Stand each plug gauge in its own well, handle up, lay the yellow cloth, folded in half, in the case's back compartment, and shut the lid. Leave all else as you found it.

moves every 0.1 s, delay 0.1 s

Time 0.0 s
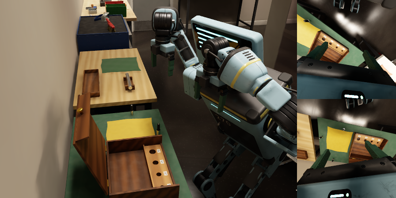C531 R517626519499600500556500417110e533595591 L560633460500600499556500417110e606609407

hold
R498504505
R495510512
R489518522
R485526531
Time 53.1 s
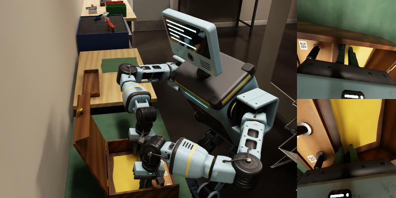C531 R489714481479598497404479483020e476648555 L498713428480598497404479483018e581664404

hold
hold
R502490501e501491501 L502491500e502492499
R504480501 L504480500
R504469501 L504470501
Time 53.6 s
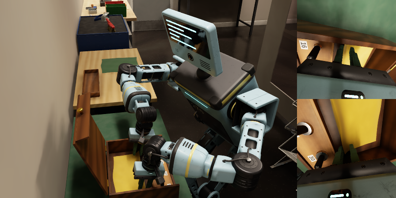C531 R489713481480598497404479483020e476647555 L498712428480598497404479483020e582662404

R503462501 L502464501
R502453503501497500500 L500454501501499500500
R501449506501493500540 L497446502502496501500e495475504
R501459514503485501540 L489447507505489505500e492477505
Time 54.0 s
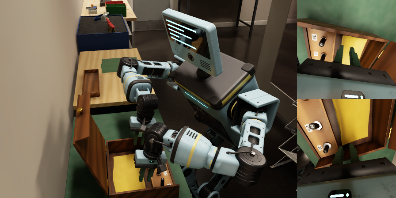C531 R491696481480598496404479482020e477638556 L500696429479598497404479482020e582656404

R502473522505476501540 L481454511509482508530e491482507
R502483526506472501534 L477460513511477509500
R501488528506470502500 L475462514512475509500
R502489528506470502500 L474464514512475510500
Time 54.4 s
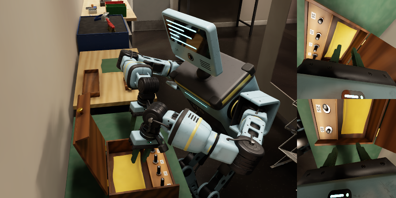C531 R491682490479598496415480451065e476632565 L493675433469595502414473457040e578647407

R502489528506470501500e496495525 L474464514512475510500
R502488528506470501500 L474464513512475510500
R502488528506470501500 L474463513512475511500e490484511
R502489528506470501500 L474464513512474511500
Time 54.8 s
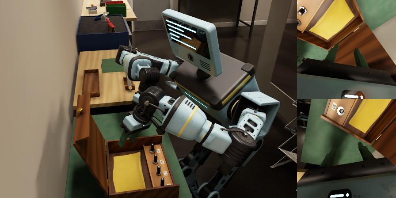C531 R492677502479598495447484417070e474630576 L481659438454589504441473424050e572642412

R502489528506470501500 L475464512512474510500
R501489527506470501500 L475464512512475510500
R501489527506471501500e499500525 L475463511512475511500
R502489527506472501500e500500524 L474464511512476510500
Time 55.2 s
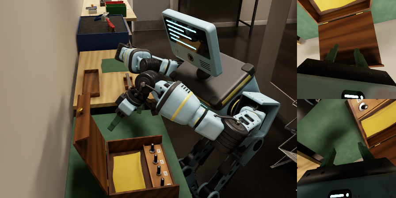C531 R493672514479598493490491401070e472631587 L470643444440580499479483404050e566634418

R502489524505474502500e500501523 L472464509511478509500
R502493519504479501500 L470470505508483507500
R501495513503486500500 L469476501504489505500
R500498506502493500500 L475484498502495503500
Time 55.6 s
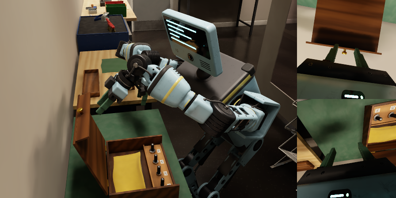C531 R494668525480598492528498404070e472632597 L458627447432572490513498401050e558627430

L483490498
L490494497
L495497499
hold
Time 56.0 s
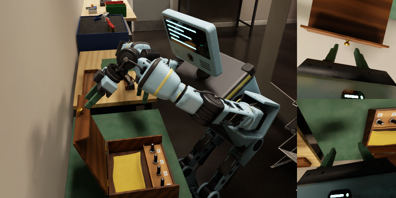C531 R494667526480598493534500406070e472632598 L450622447430571488517500401050e552624439

hold
hold
L495506499500500500494
L490512498
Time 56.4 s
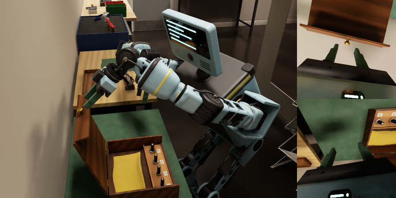C531 R494667526480598493534500406070e472632598 L449622447430570488517500401050e551624440

L488514498
L488514498500500500492
L489513498
L491510498
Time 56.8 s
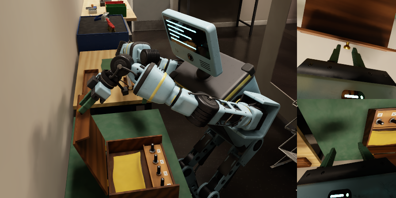C531 R494667526480598493534500406070e472632598 L444628446430571488517500401036e549627442

L495505499
hold
hold
L500500500500500500481
hold
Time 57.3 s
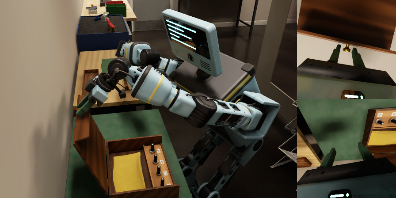C531 R494667526480598493534500406070e472632598 L442630445430571488517500401036e547628443

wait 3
L500500500500500500494
hold
hold
L509498502500500498500
L520497504500500496500e509492489
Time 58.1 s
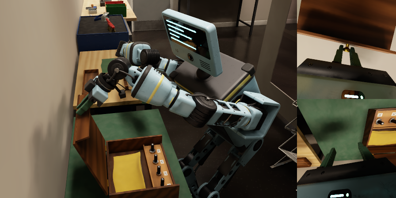C531 R494667526480598493534500406070e472632598 L442630445430571488517500401022e547628443

L531496506501500493500e515490485
L540496507502500491500
L547498508502500490500
L551501509502500489500
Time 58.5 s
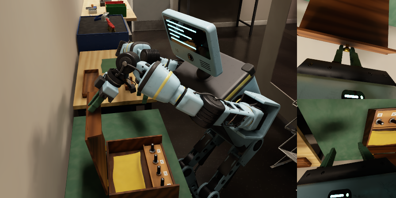C531 R494667526480598493534500406070e472632598 L455628447437577489517500402022e553625436

L553506509502500488500
L554509509502500488500e522498479
L553514509502501488500e523500479
L552518509503501488500
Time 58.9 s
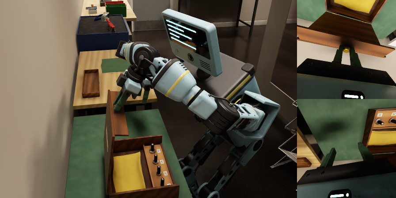C531 R494667526480598493534500406070e472632598 L477631451450586491518500402022e563624427

L550522509503500488500
L548525508502500488500
L545529508502500488500e515511484
L543533508502500488500e516512484
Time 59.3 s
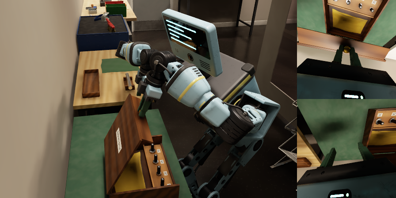C531 R493667526480598493534500406070e472632598 L499641455466594494517500401022e571628418

L540536507502500488500e512515486
L537538507502500489500e515511487
L533541506502500489500e516509488
R501499501 L530544505502500490500e512512490
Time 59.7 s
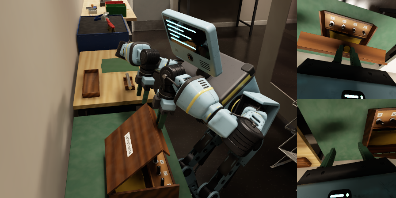C531 R493667526481598493534500406070e472632598 L516658458482598497518500402022e578634411

L525546505501500493500e510518489
L521547504501501495500e508521490
L516547503501501496500e505523492
L512545503501500497500e503522494
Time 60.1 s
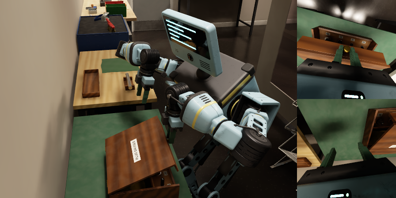C531 R493667526480598493534500406070e472632598 L527679460492600499517500401022e583641407

L508538502e502518496
L506531502500500498500e500515497
L504523502e498510499
L504517502501500498500
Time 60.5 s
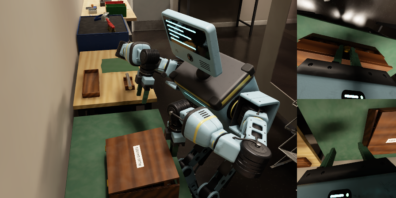C531 R493667526480598493534500406070e472632598 L530696460494600499518500402022e584650404

L503515502501500498500
L503514501
L503508501
hold
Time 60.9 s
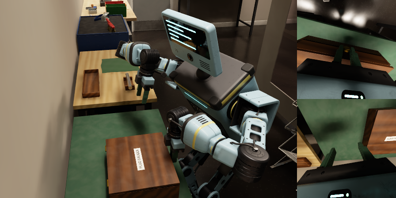C531 R493667526481598493534500406070e472632598 L530703460495600499518500402022e584653404

hold
L503501502500501498522
L503500502
hold
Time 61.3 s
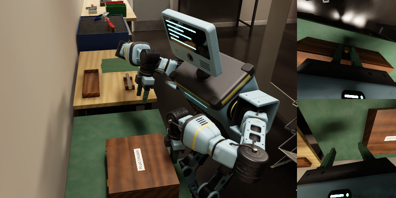C531 R494667526480598493534500406070e472632598 L531704461497600499517500401033e584653404

L499499499
L499498499
L500490500
R500500500 L501480500
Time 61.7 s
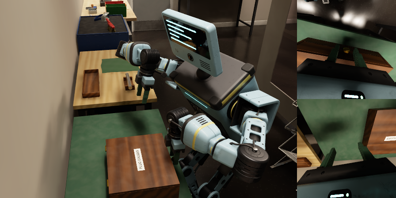C531 R494667526480598493534500406070e472632598 L531703461497600499517500401044e583653404

L502471497
L503464493500500500526
L503461488
L503463485e513482499
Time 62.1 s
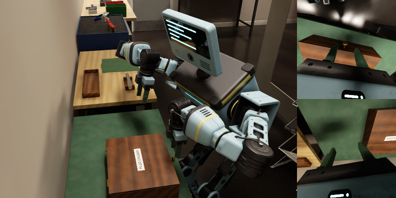C531 R494667526480598493534500406070e472632598 L532689459497600499517500401057e585648404

L503471486
L502480490
L500490495
L500497498
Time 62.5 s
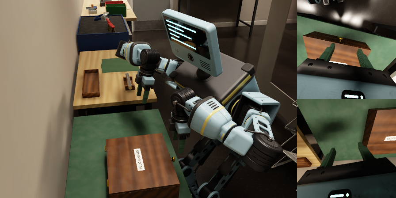C531 R494667526480598493534500406070e472632598 L533678454496600499517500401070e590642404

L500500500
hold
hold
hold
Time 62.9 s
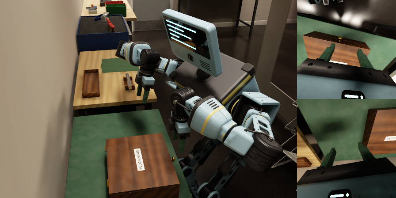C531 R494667526480598493534500406070e472632598 L533678454497600499517500401070e590642404

hold
hold
hold
hold
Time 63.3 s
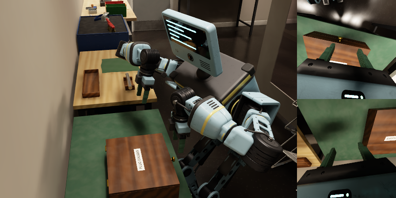C531 R494667526480598493534500406070e472632598 L533678454497600499517500401070e590642404

done
